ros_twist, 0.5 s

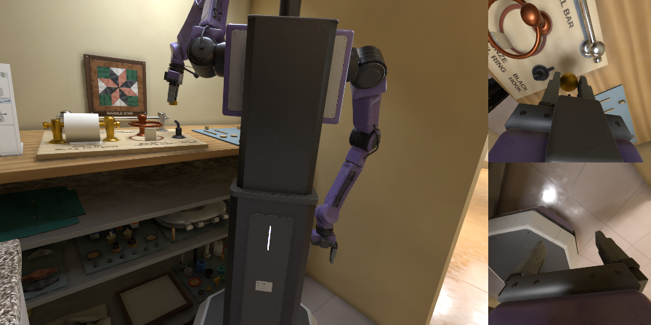R 199 -242 420, 0 0 -100, 0 -100 0, 94. L 378 473 1026, -2 16 -99, 99 13 0, 36. Base. Camera -774 35 1082, 96 7 -27, 10 -99 7

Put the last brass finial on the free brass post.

right_twist: {linear: {x: 0.000, y: 0.000, z: 0.000}, angular: {x: 0.00, y: 0.00, z: 0.00}}
right_gripper: {position: 0.094}
left_twist: {linear: {x: -0.188, y: 0.150, z: -0.001}, angular: {x: 0.00, y: 0.00, z: 0.49}}
left_gripper: {position: 0.000}
cmd_vel: {linear: {x: 0.000, y: 0.000}, angular: {z: 0.000}}
